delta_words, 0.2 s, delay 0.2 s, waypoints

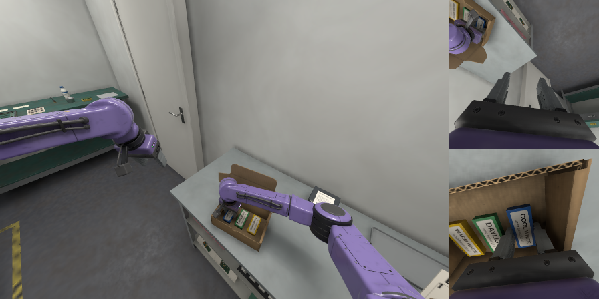R 32 695 409, 7 99 11, -87 0 50, 41. L -236 332 374, 3 93 37, -100 0 8, 57. Base. Camera 715, 0 60 80, 100 0 0

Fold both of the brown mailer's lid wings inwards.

R up 15 cw 1 open 11 L right 0 tipaway 0 B500500501
